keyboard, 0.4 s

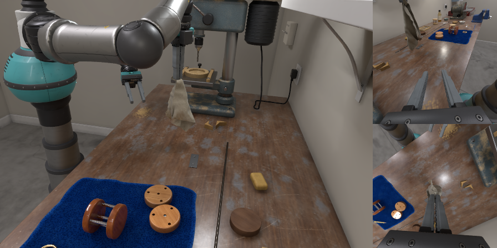R -17 220 751, -1 100 1, 74 0 67, 2. L -175 371 907, 33 47 -82, -92 -1 -38, 35. Camera 466, 2 46 89, 100 -4 0

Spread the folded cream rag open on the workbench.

-
